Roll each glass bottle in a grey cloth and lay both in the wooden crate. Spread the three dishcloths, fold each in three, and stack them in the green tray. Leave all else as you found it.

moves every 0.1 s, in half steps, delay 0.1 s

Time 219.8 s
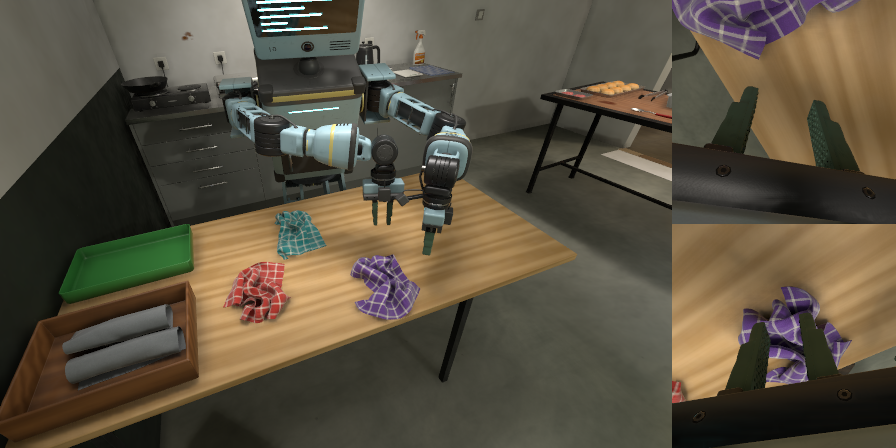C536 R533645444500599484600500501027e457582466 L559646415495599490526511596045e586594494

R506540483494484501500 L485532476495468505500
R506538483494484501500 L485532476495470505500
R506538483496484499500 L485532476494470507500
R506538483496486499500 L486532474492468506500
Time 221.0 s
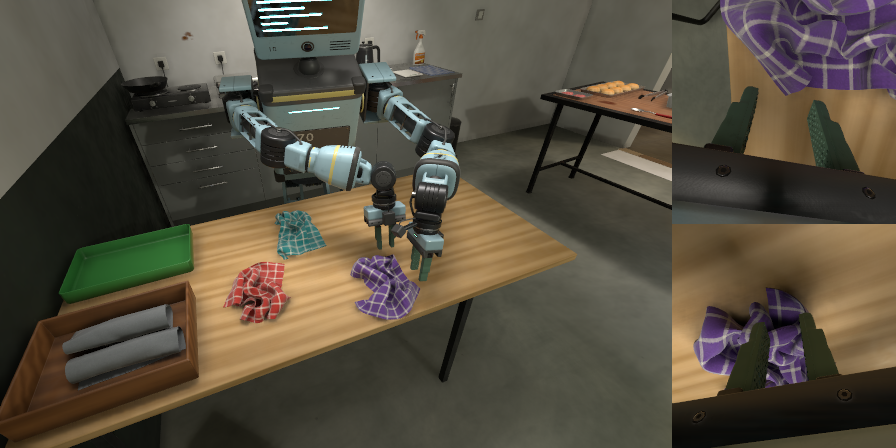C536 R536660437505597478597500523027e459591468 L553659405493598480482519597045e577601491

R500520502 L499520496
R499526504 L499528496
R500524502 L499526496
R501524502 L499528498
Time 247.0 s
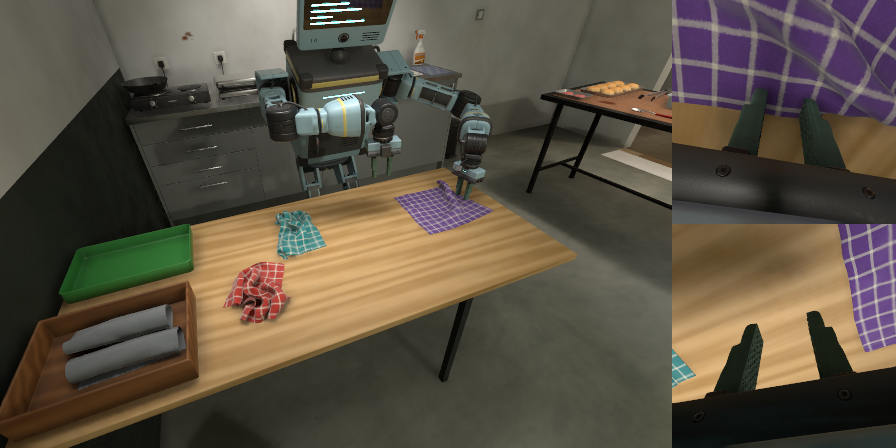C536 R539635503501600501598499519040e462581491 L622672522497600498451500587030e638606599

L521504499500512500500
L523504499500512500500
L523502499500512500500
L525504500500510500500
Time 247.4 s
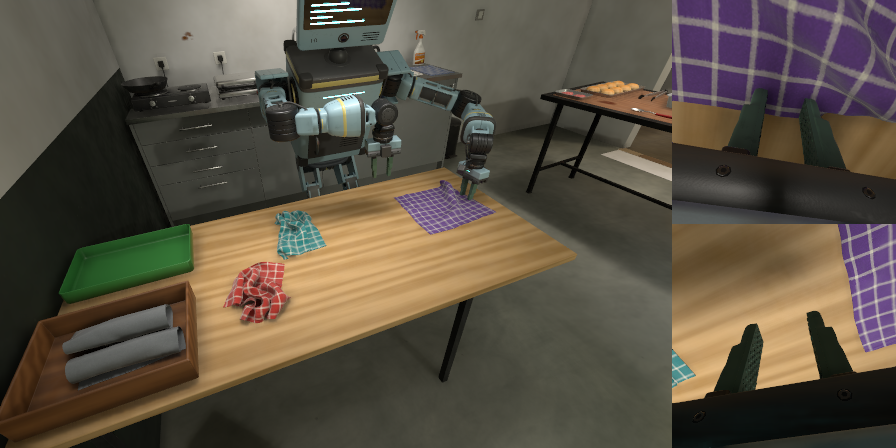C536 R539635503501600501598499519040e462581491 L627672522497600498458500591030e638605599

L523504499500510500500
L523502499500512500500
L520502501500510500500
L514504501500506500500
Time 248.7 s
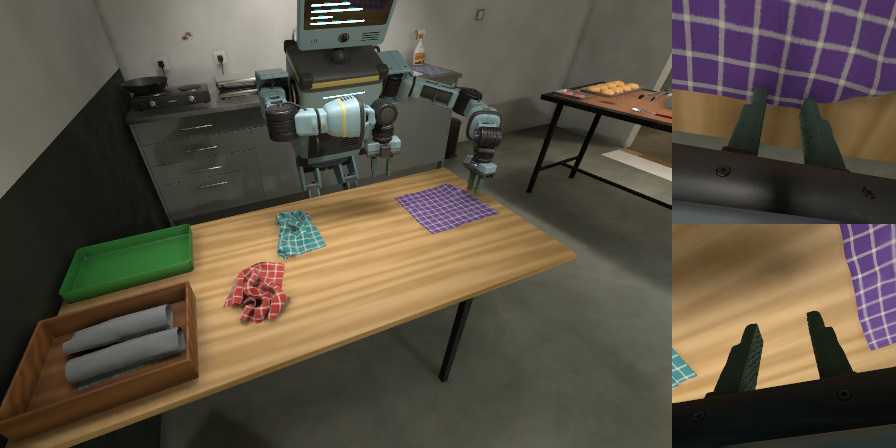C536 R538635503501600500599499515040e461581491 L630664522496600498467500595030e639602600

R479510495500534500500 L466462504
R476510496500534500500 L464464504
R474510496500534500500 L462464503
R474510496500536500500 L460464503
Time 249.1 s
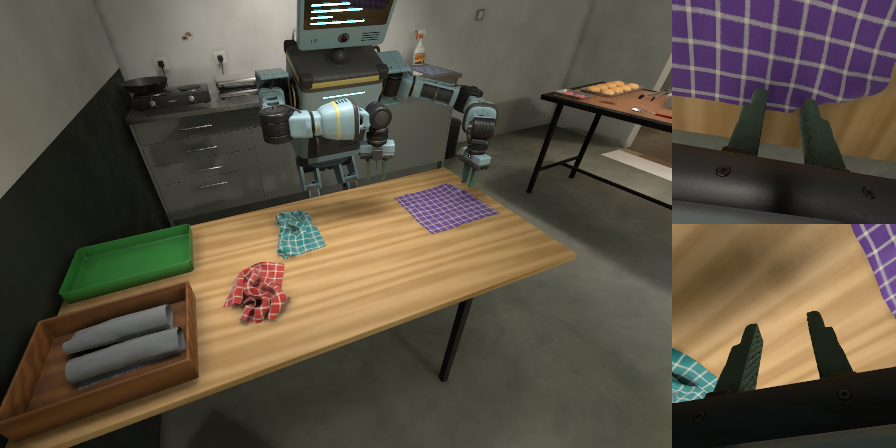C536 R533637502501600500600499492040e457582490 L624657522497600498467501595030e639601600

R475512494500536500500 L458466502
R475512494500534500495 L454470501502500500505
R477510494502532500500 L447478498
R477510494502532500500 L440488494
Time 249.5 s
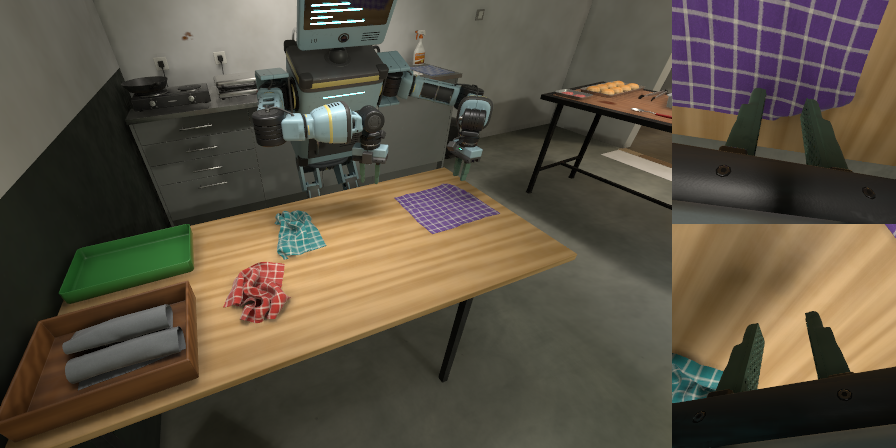C536 R528639501501600500594499467035e452584489 L614650523497600499467500594035e639599598

R477510494502534499500 L436494493
R476510496500534498500 L432496492500498500500
R478510497500532498500 L431498490
R478510497502532499500 L431498490
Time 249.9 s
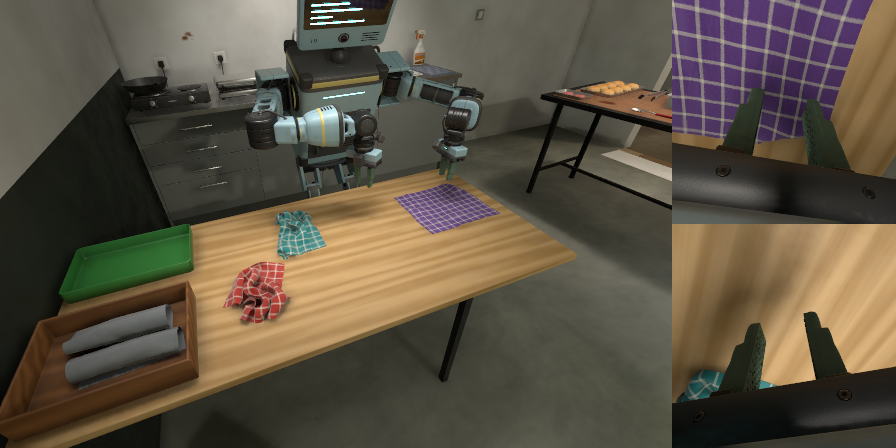C536 R523641500502600501583499444035e446585489 L600649521497600499467500594035e637601592

R479510495502534499500 L432498492e483502459
R477510494502534499500 L432496492
R476510496502532499500 L431496490500498502500
R477510494500532498500 L431498490
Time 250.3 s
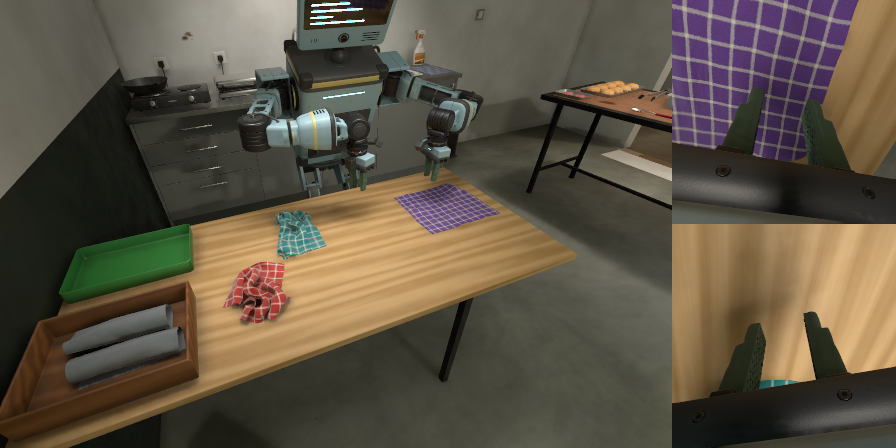C536 R518644499503600502566500425035e440587489 L585648519496600498466500594035e633602583

R479510495500532498500e473500502 L430498492
R479510495502532499500 L430498492
R479510495502534500500 L432498490502498500500
R478510497502532500500 L436498491
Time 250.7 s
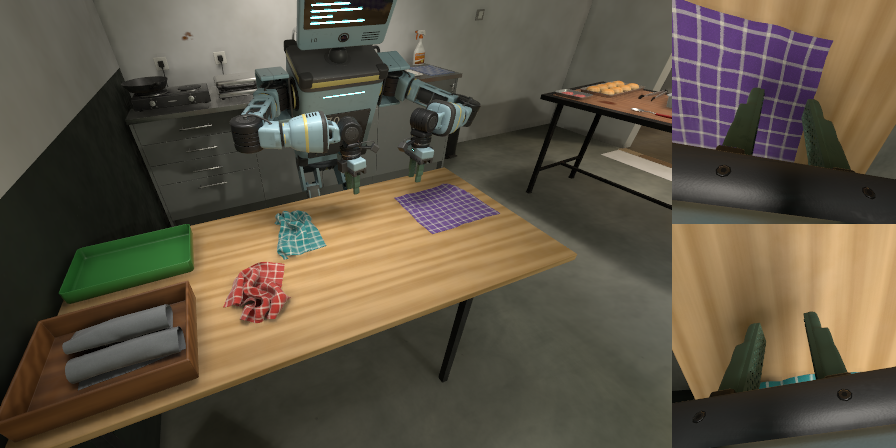C536 R513646497504600502546500411035e434588489 L570648517496600499465500594035e627604573

R486506497500518498500 L460498495
hold
R501500502500500500500 L500500500
hold
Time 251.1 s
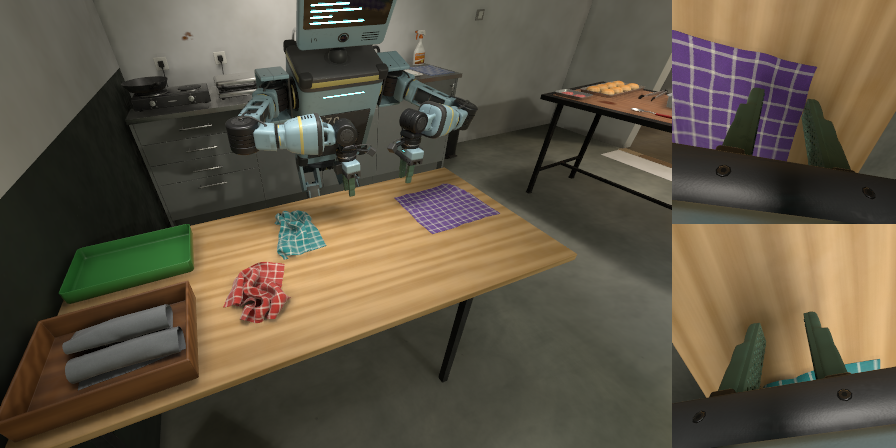C536 R511647497505600502536500407035e431589489 L563647516496600499465499593035e623605567

R500500500
B500502500
B500506500
B499512500
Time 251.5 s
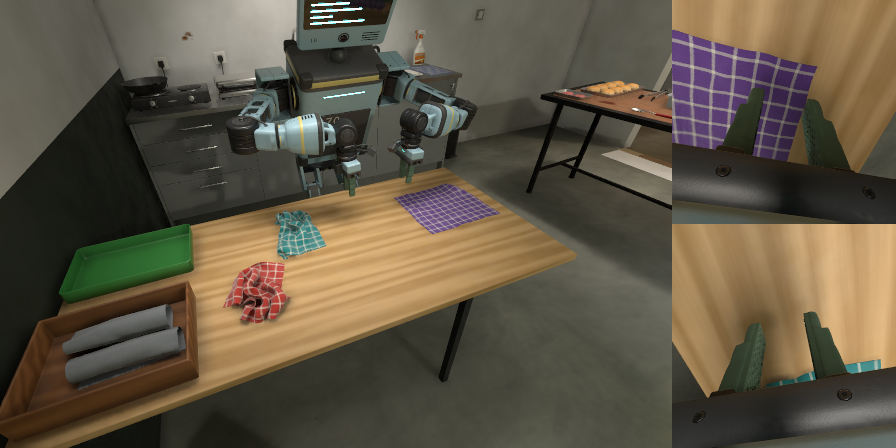C536 R511647497505600502536500407035e431589490 L563647516496600499465499594035e623605567

B499517500
B498521500
B498525500
B498528500
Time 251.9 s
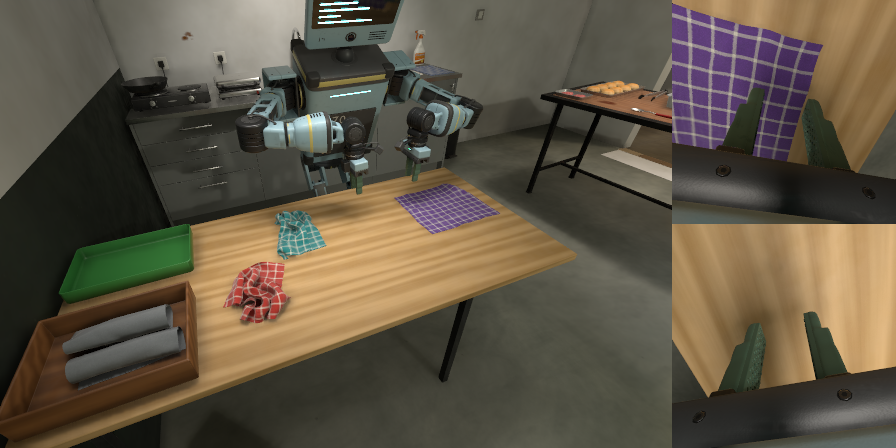C536 R520647501505600502536500407035e440589494 L571647520496600499465499593035e632605571

B498531501
B497534501
B497536500
B497537500
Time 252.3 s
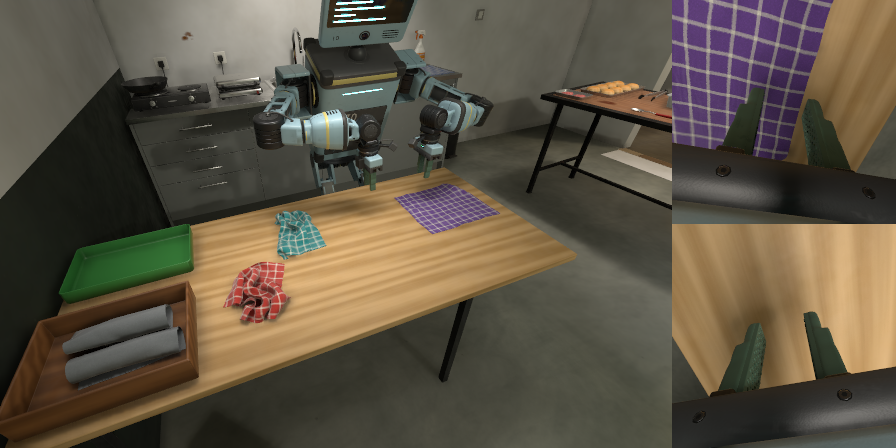C536 R533647507505600502536500407035e453589500 L585647526496600499464499593035e645605578

B497537500
B497537500
B497537500
B497536501
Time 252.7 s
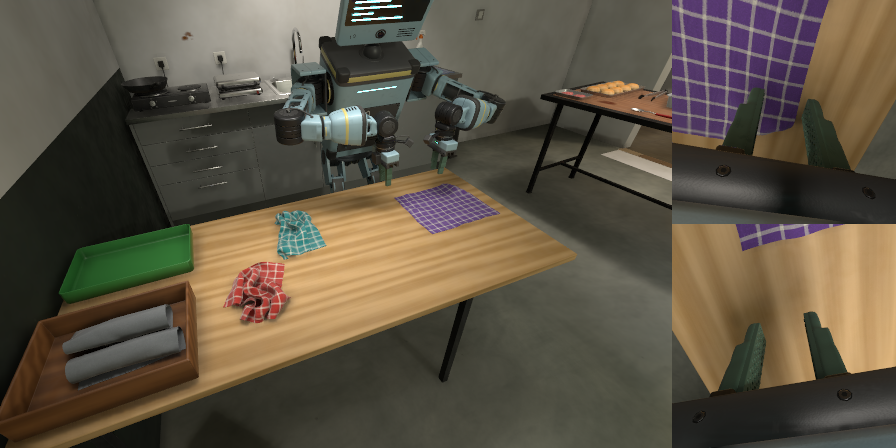C536 R546647513505600502536500407035e464589505 L598647533496600499464499593035e656605583

B497533501
B498531500
B498528500
B498525500
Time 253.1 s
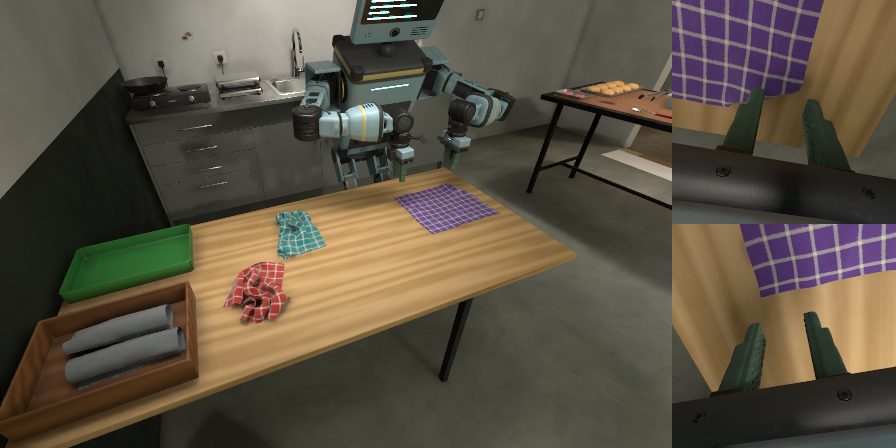C536 R559647520505600502536500407035e478589511 L611647539496600499464499593035e669605590

B498521500
B499516500
B499511500
B500507500
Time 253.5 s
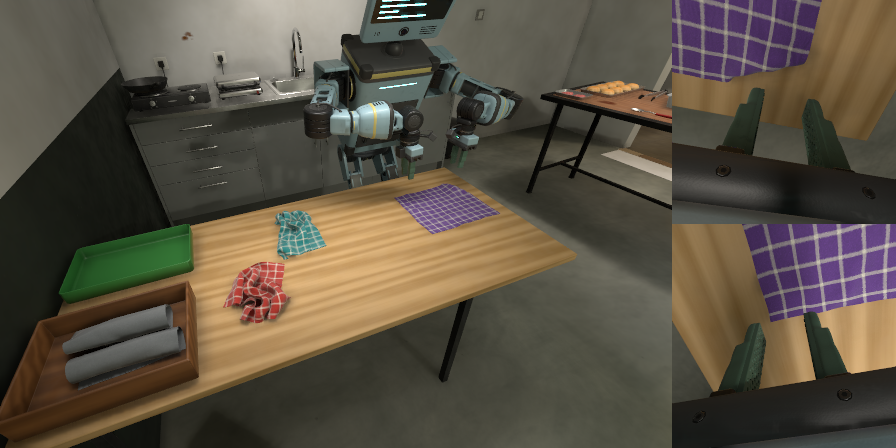C536 R567647523505600502536500407035e486589515 L619647543495600499464499593035e677605594

hold
hold
hold
hold
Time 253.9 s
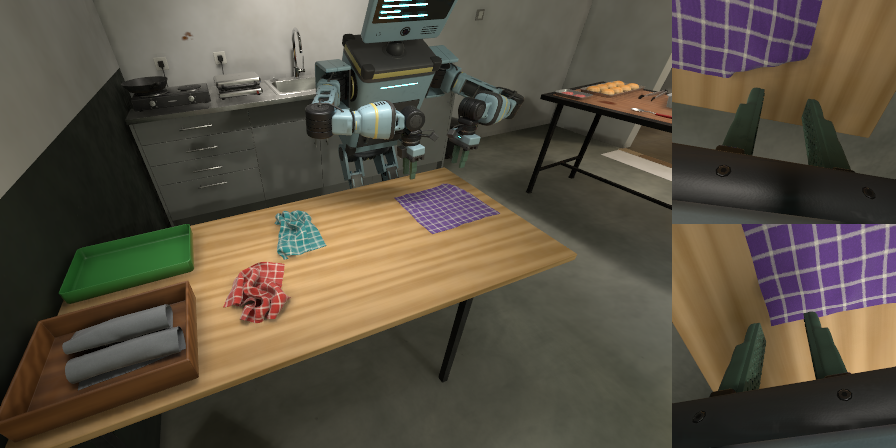C536 R568647524505600502536500407035e488589516 L619647543496600499464499593035e679605594

hold
R490502498 L484516496500500500497
R479504495 L467532490
R471506493 L458538488
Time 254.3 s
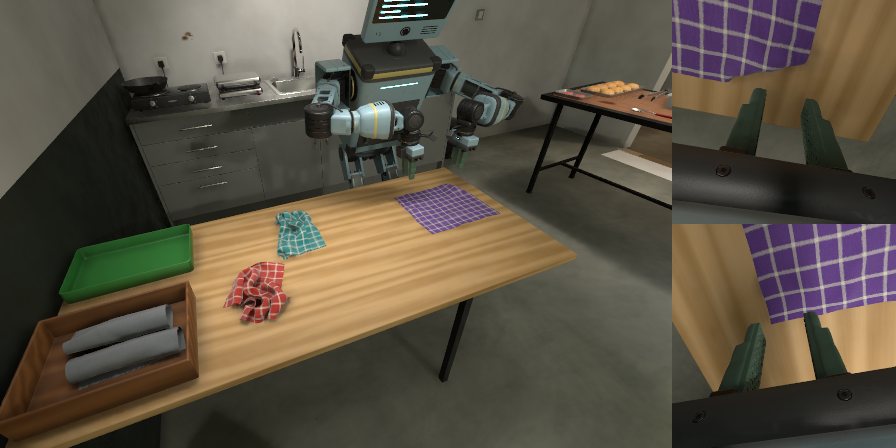C536 R566647523505600502536500407035e485589516 L616651542496600499464499593032e677607592

R473506494 L460536486
R472506495 L462536489
R474506496 L462538489498500501500
R473506494 L460538488
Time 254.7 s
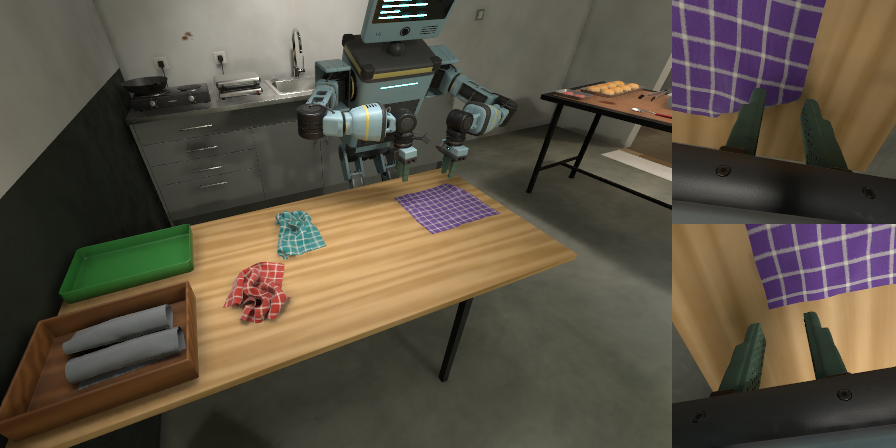C536 R560648522505600502536500407035e481590517 L609657540496600499464499593032e672610589

R475506494 L464540489
R484502496 L477550492
L492558498
L500540500
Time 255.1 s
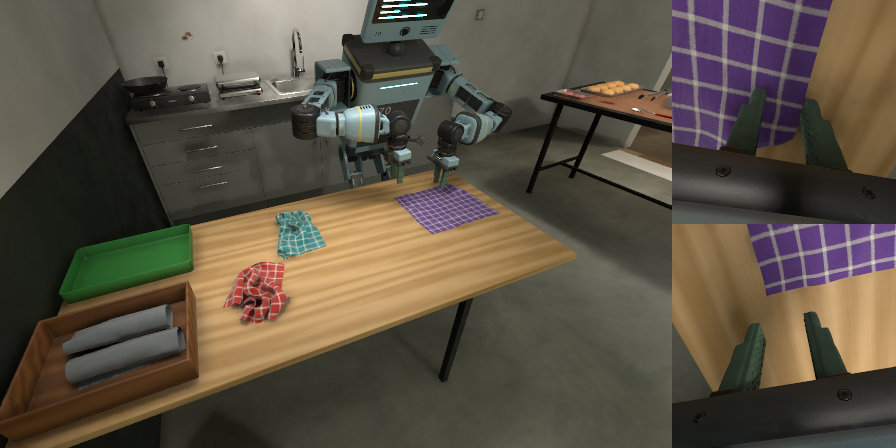C536 R556649521505600502536500407035e476590518 L602668538495600498464500593032e666615586

R502500500
hold
hold
hold
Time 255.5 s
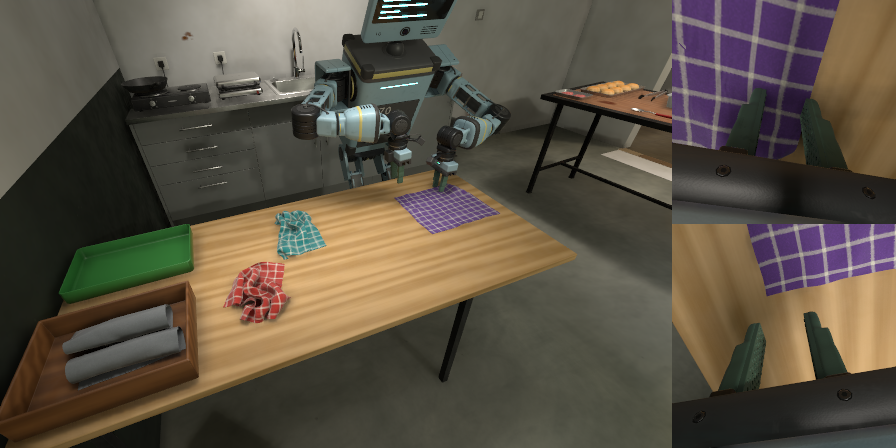C536 R556649521505600502536500407035e476590518 L602671538495600498464500593032e666618587

hold
L500502500
L500504500
L500506500
L500506500
L500506500
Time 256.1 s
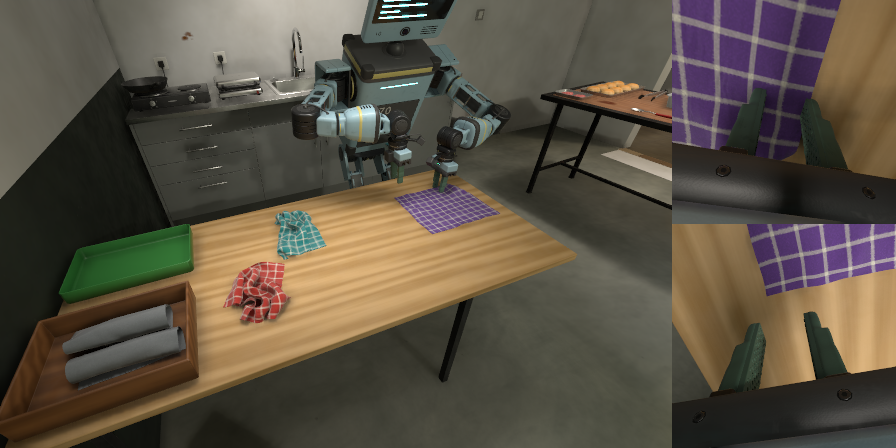C536 R556649521505600502536500407035e476590518 L602672538495600498464500593032e666618587

L500508500500500500494
L500508498
L501506496500500500495
L503506497
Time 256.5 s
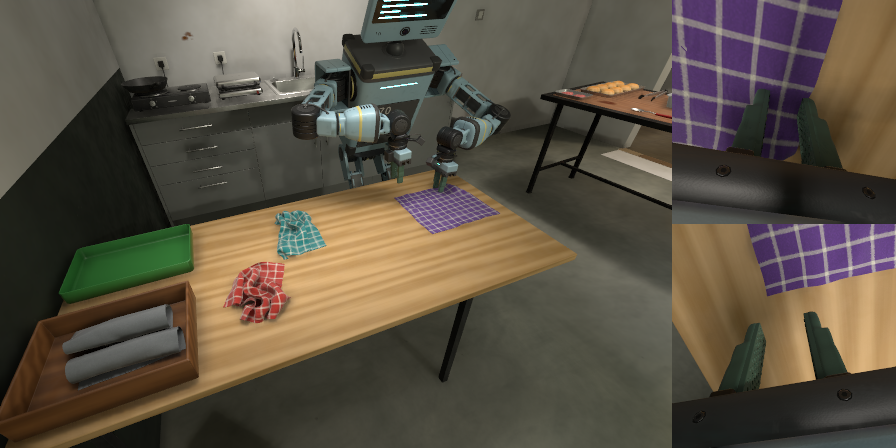C536 R556649521505600502536500407035e476590518 L602672537495600498464500593022e666618587

L503506497500500500494
L503506495
L503506495500498500494
L503504495
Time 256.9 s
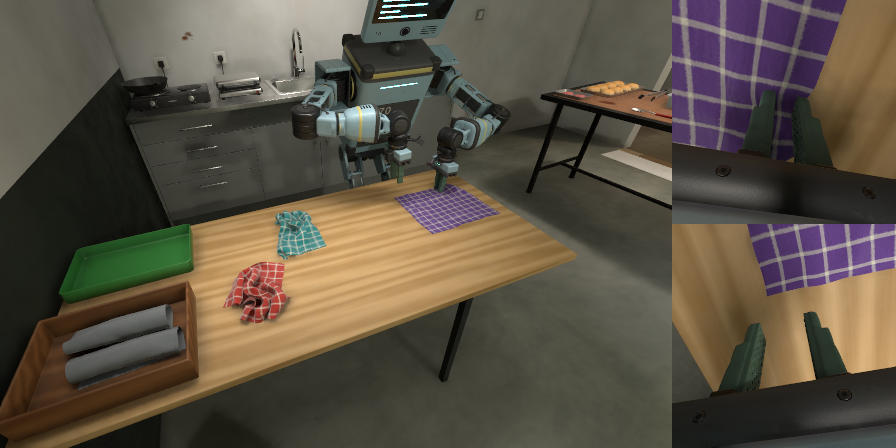C536 R556649521505600502536500407035e476590518 L603672537495600498464500593011e666618587

L503506495500500500497
L503506495
L503504495500500500495
L503506495
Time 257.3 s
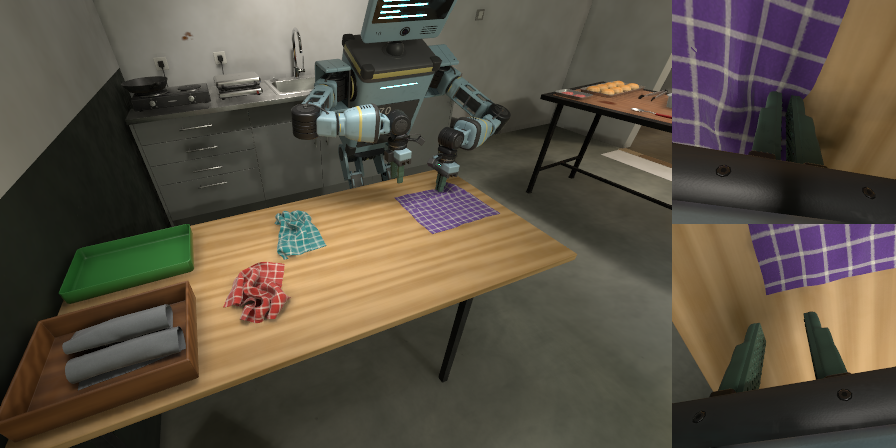C536 R556649521505600502536500407035e476590518 L603672536495600498464500593000e665618586

L501506494
hold
L502504499
hold
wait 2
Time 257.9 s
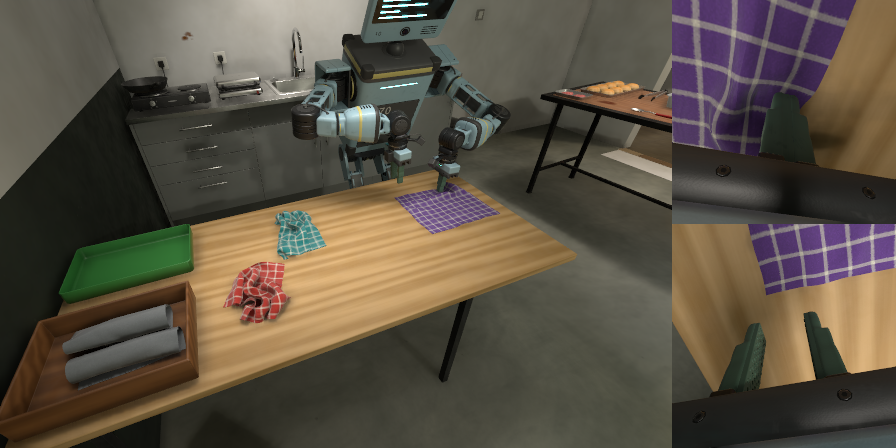C536 R556649521505600502536500407035e476590518 L603672535495600498464500593000e665617586

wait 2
L500504500500500500509
hold
L500504502500500500517
L499504506
L499504506500500500508
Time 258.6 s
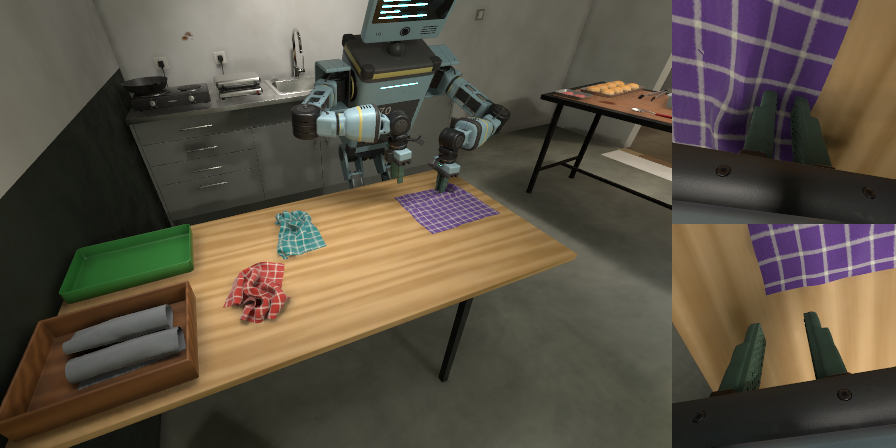C536 R556649521505600502536500407035e476590518 L603672535495600498464500593017e665617586

L501504506
L501504506502500500509
hold
L499504504500500500509
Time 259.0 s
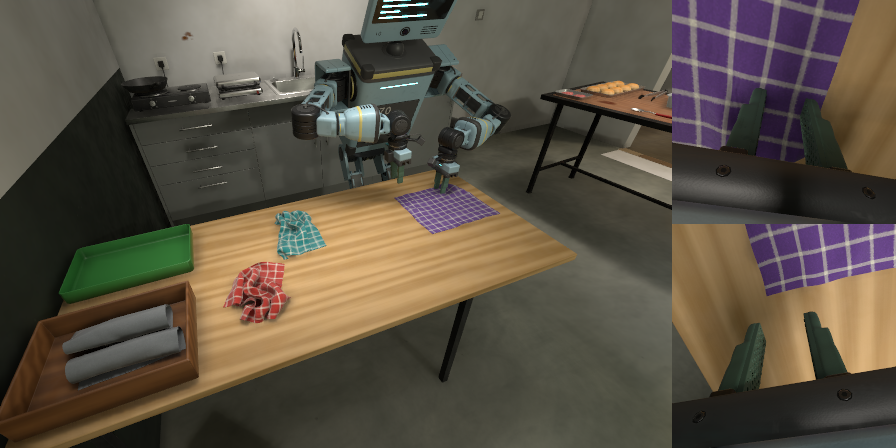C536 R556649521505600502536500407035e476590518 L603672536495600498464500593033e666618586

L497504505
hold
L499504504
hold
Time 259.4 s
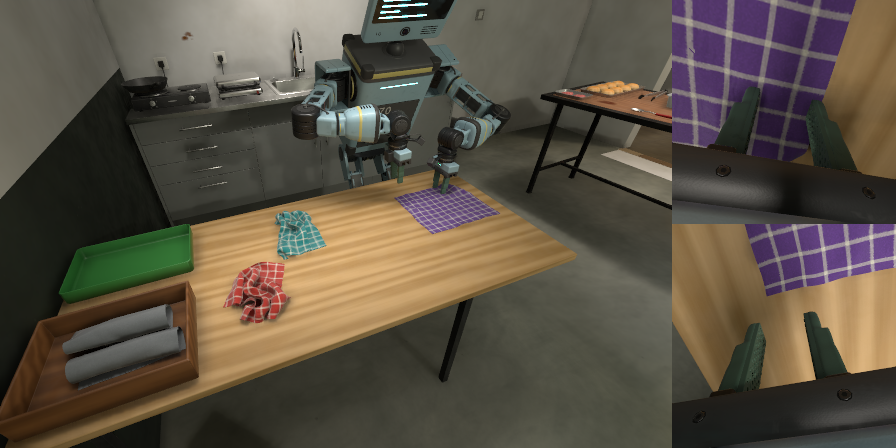C536 R556649521505600502536500407035e476590518 L603672536495600498464500593042e666618587

hold
hold
L500506502
hold
L500508502
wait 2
L500508502502500500495
hold
L500508500500500500495
hold
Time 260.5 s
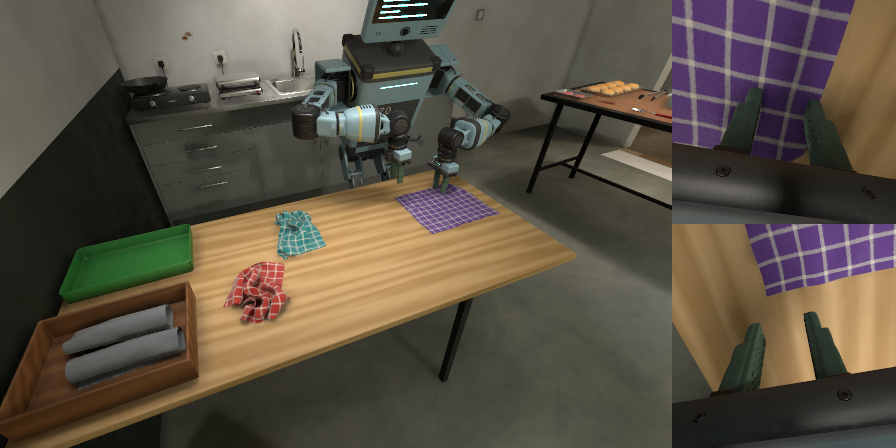C536 R556649521505600502536500407035e476590518 L603672536495600498464500593037e666618587

L501508502500500500495
L502506500
L502508500502500500495
L502508499
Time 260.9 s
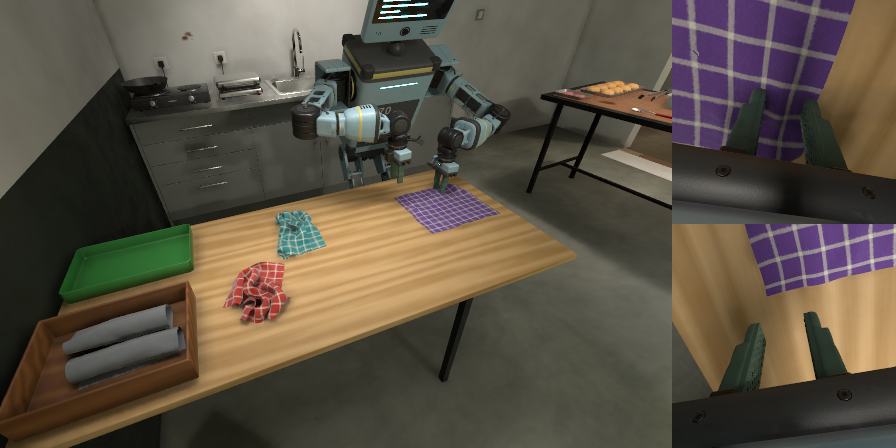C536 R556649521505600502536500407035e476590518 L603672536495600498464500593031e666618587

hold
hold
L502508499500500500495
hold
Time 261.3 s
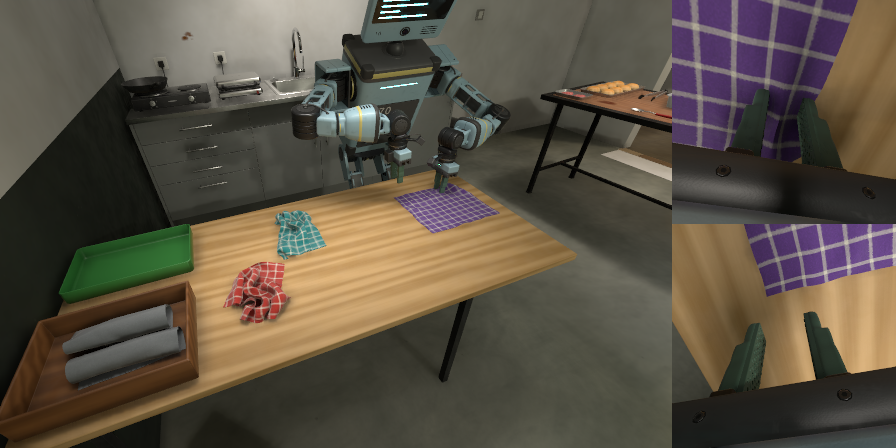C536 R556649521505600502536500407035e476590518 L603672536495600498464500593021e666618586

L502506499500500500497
L502508499500500500490
L500508498500500500497
hold
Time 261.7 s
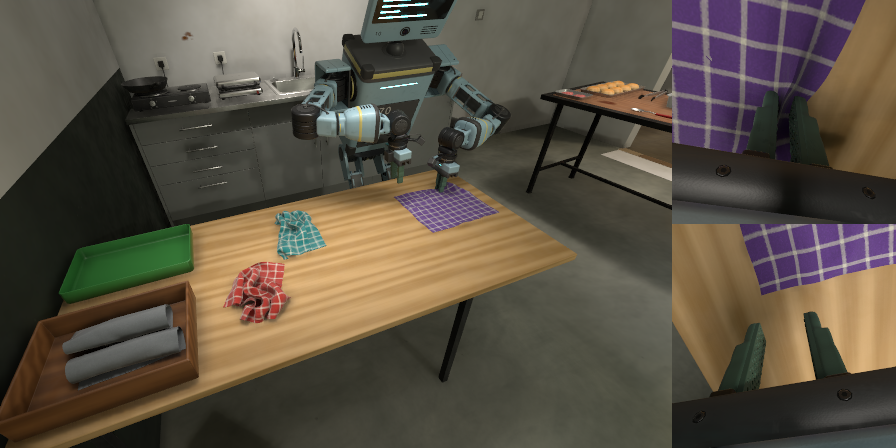C536 R556649521505600502536500407035e476590518 L603672536495600498464500593013e666618586

L500508500500500498495
L502506499
L502508499
hold
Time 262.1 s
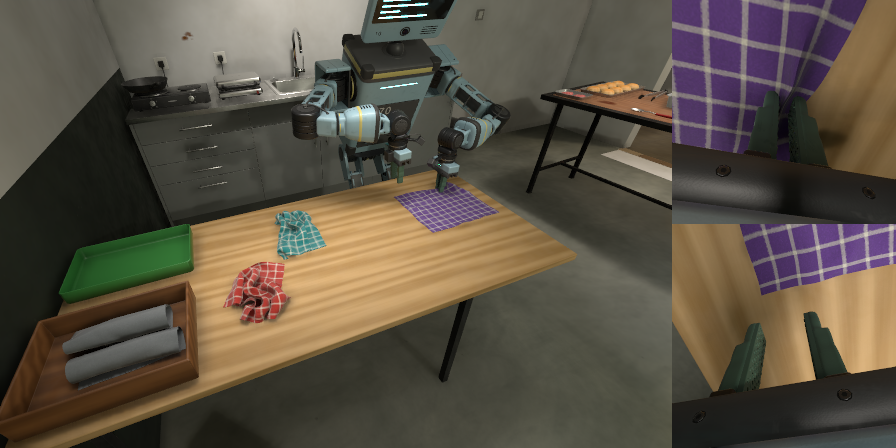C536 R556649521505600502536500407035e476590518 L603672535496600498465500593011e665618586

L502508499500500500497
L502508499500500500497
L502508499500498500495
hold
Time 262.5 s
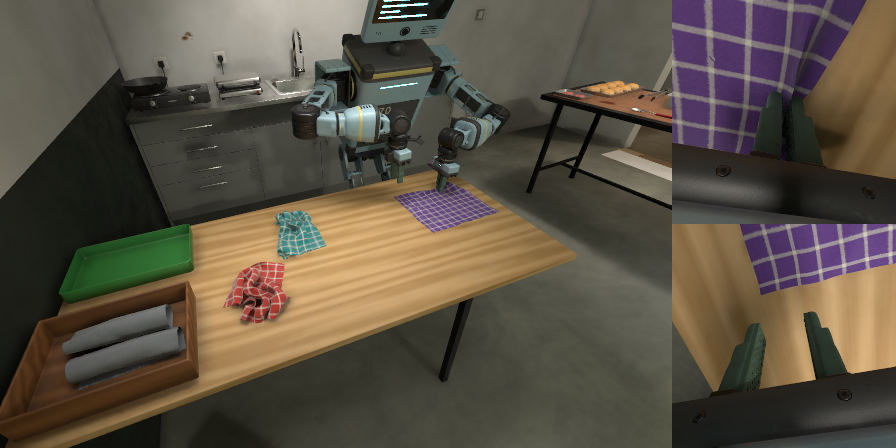C536 R556649521505600502536500407035e476590518 L603672535496600498464500593002e665617586

L502508499
hold
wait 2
L501482496
L503464495
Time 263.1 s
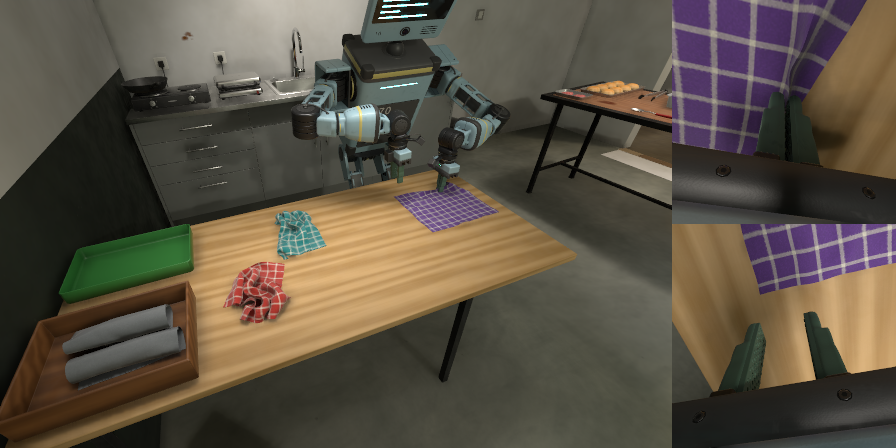C536 R556649521505600502536500407035e476590518 L603672535495600498464500593002e665617586

L503454495
L503452495
L503442488
L504438484
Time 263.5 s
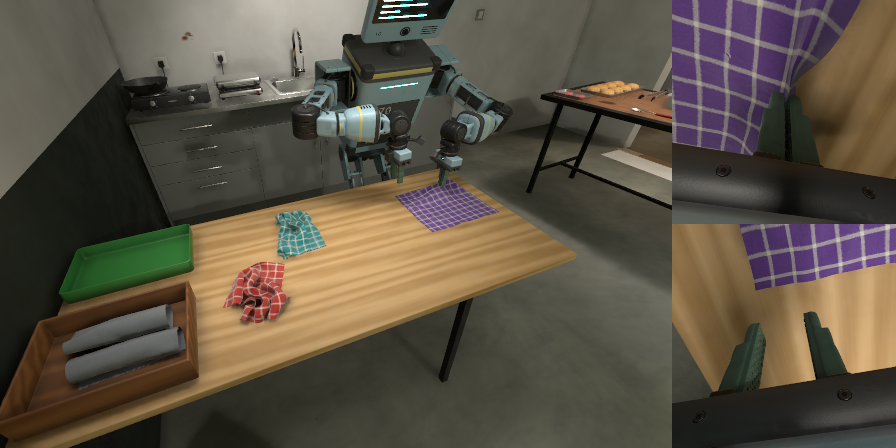C536 R556649521505600502536500407035e476590518 L604663534495600498464500593002e666613584

L507434481
L509436481
L509436481
L506440483500502500500
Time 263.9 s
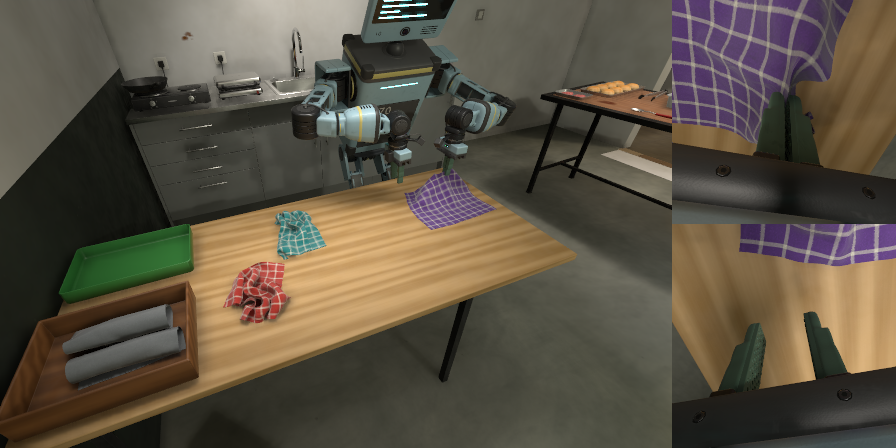C536 R556649521505600502536500407035e476590518 L605649530495600498464500593002e666606581

L503462488
L501488496
hold
hold
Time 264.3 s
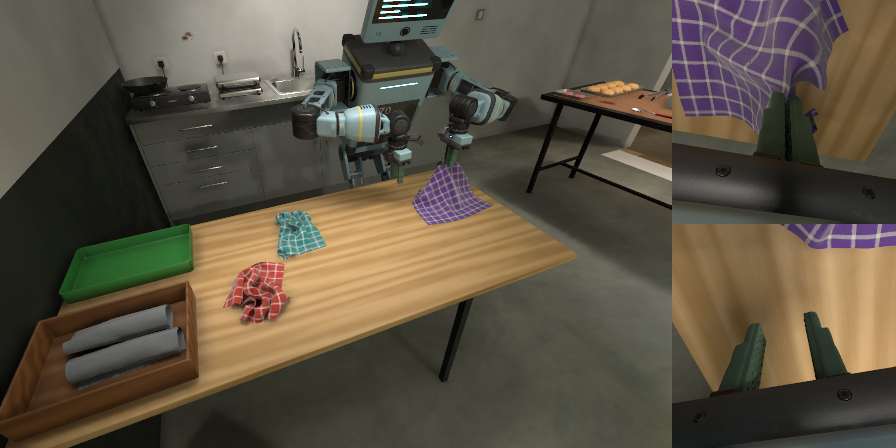C536 R556649521505600502536500407035e476590518 L606640528495600498464500593002e665602579

L500500500
hold
hold
hold
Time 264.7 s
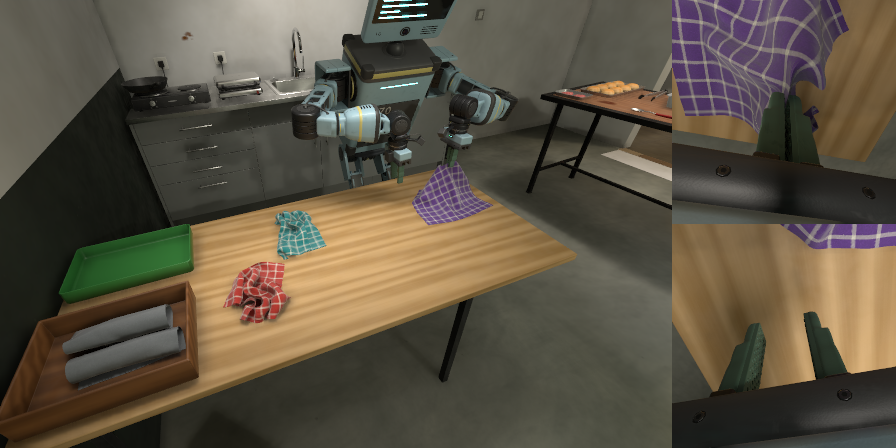C536 R556649521505600502536500407035e476590518 L606640528495600498464500593002e665602579

hold
hold
L498516501
L496532501
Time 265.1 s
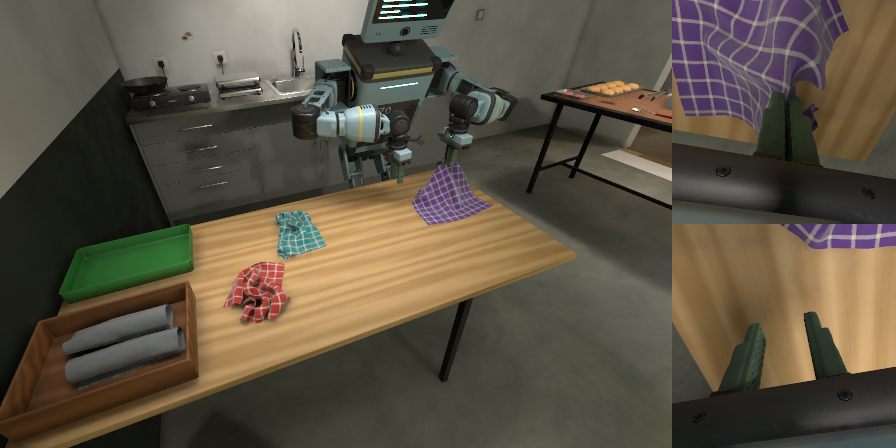C536 R556649521505600502536500407035e476590518 L606640528495600498464500593002e665602579

L495540503
L495538503
L495540503
L493538502
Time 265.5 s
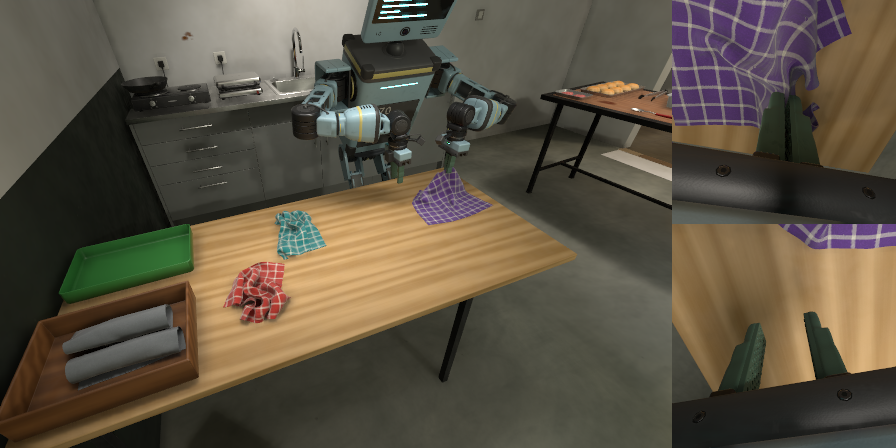C536 R556649521505600502536500407035e476590518 L605648528496600498464500593002e665606580

L492536506
L493536511
L495534511
L495534513
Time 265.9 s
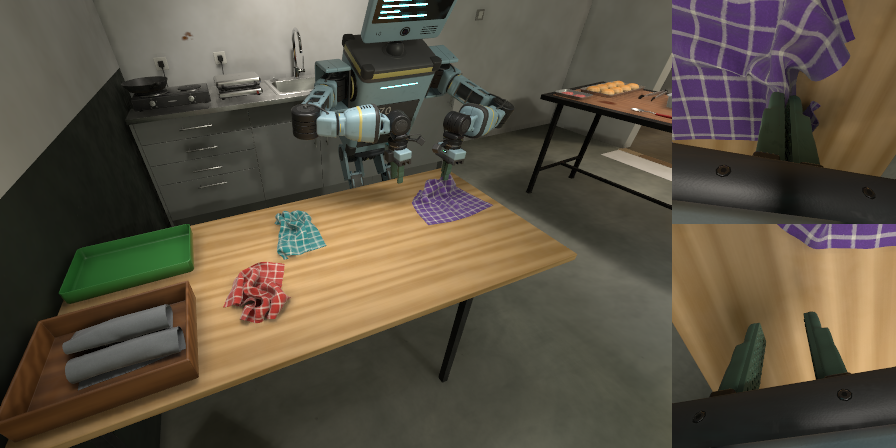C536 R556649521505600502536500407035e476590518 L604656529496600498464500593002e664610581

L493534513
L493534511
L496520507
hold
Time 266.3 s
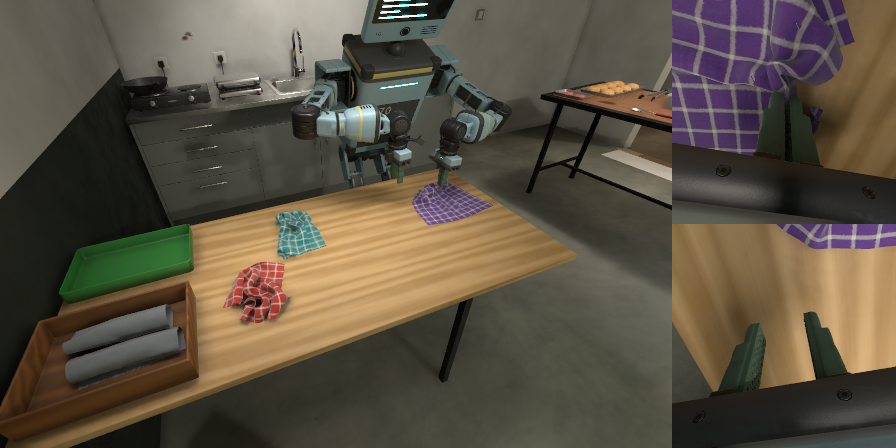C536 R556649521505600502536500407035e476590518 L602663532495600498464500593002e664614583

L500500500
hold
hold
hold
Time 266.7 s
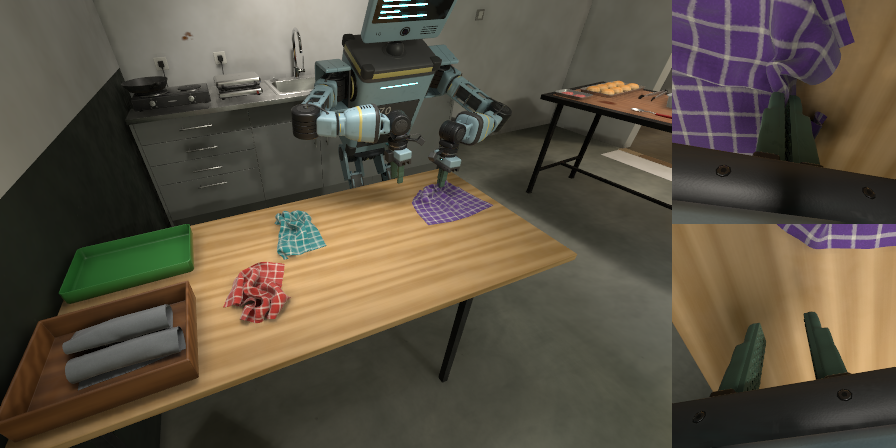C536 R556649521505600502536500407035e476590518 L602664532495600498464500593002e664614583

hold
hold
hold
L499506514
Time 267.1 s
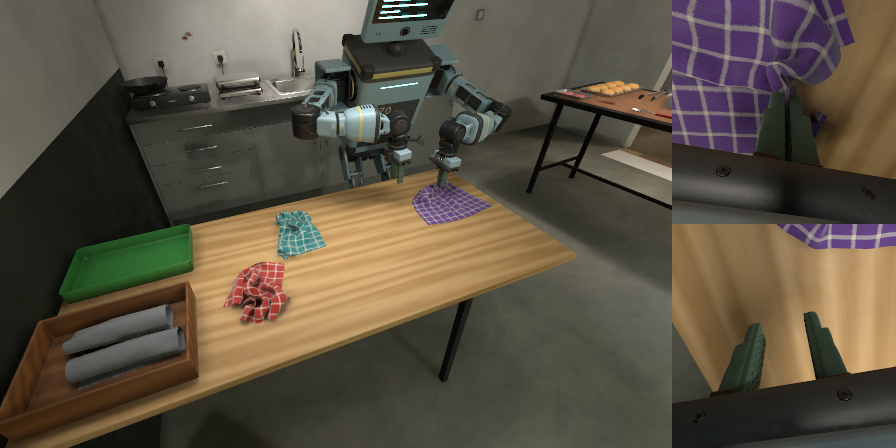C536 R556649521505600502536500407035e476590518 L602664532495600498464500593002e664614583

L500514527
L501518531
L503516532
L500512535
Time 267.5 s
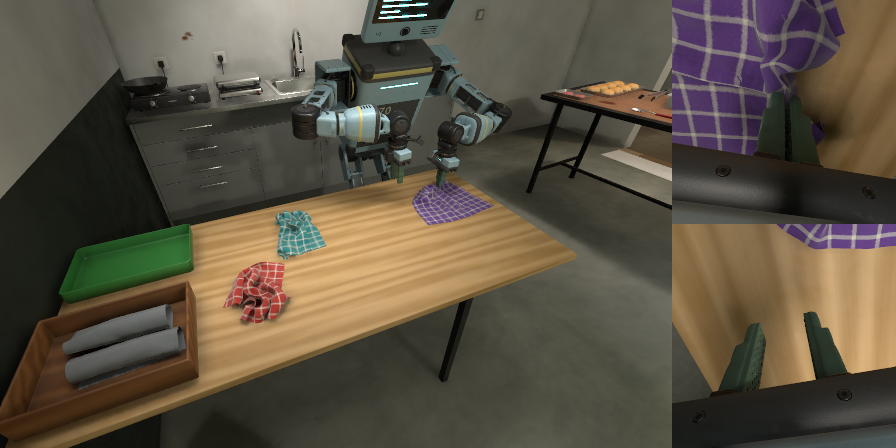C536 R556649521505600502536500407035e476590518 L602667537495600498464500593002e666616586

L497508538
L499506539
L497506536
L499506522
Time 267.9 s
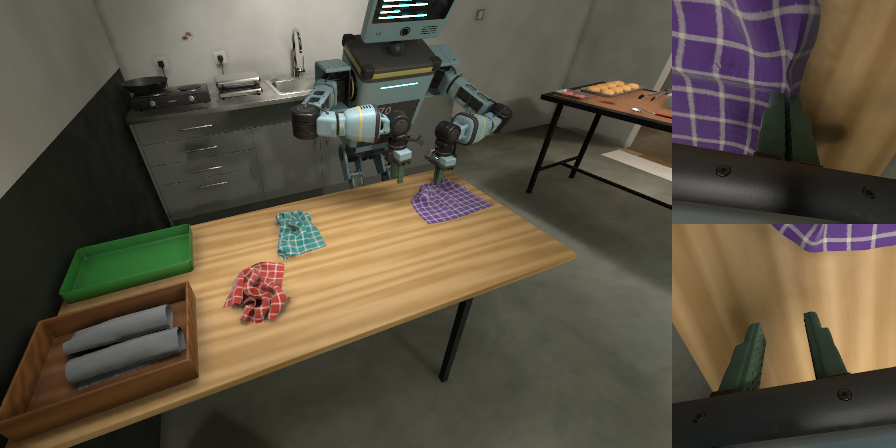C536 R556649521505600502536500407035e476590518 L602669545495600498464501593002e669618589

hold
L500500500
hold
L500498500500500500528
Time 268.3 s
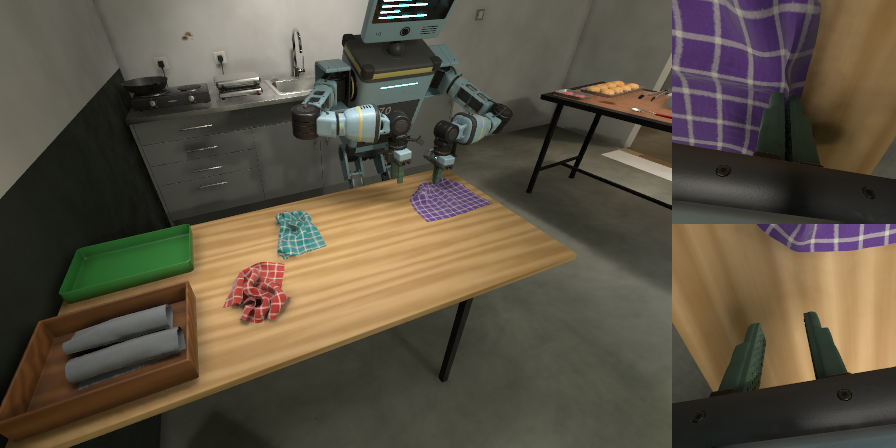C536 R556649521505600502536500407035e476590518 L602669548495600498464500593002e670618591

hold
hold
hold
hold
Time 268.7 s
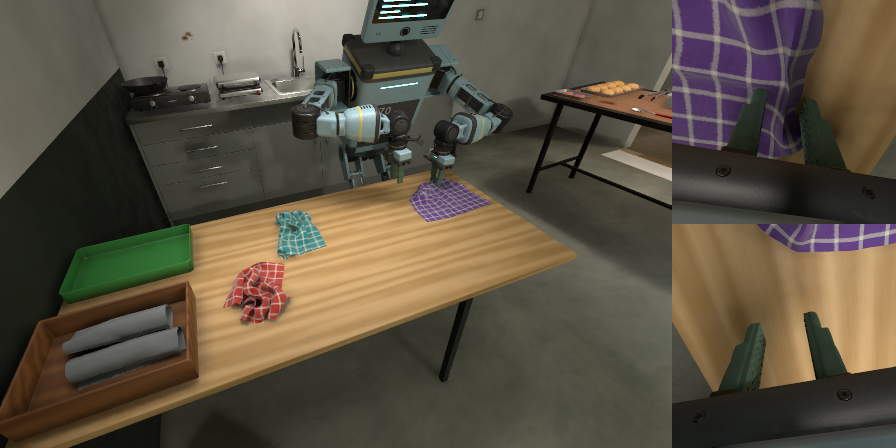C536 R556649521505600502536500407035e476590518 L602669548495600498464500593030e670618591

hold
L500498500
hold
L500498500
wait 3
R511506486500500500507 L505476497500500500512
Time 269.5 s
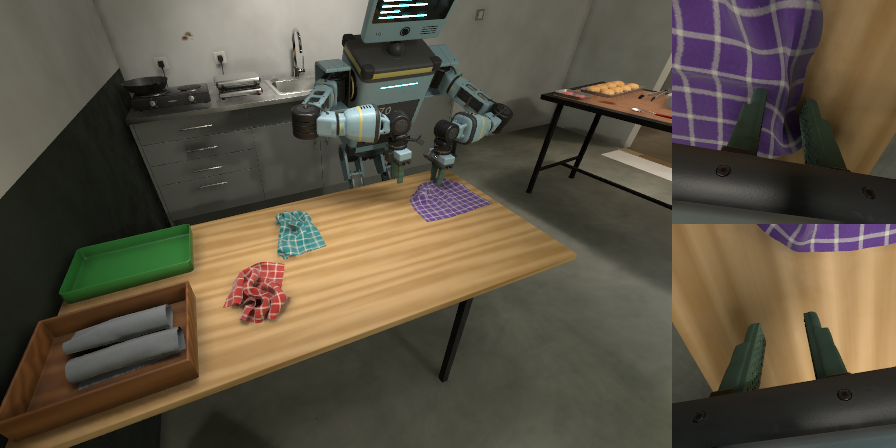C536 R556649521505600502536500407035e476590518 L602669548495600498464500593030e670618590

R525510473 L508454492
R530512468 L513450487
R532512469 L521460482
R530514468 L531474472
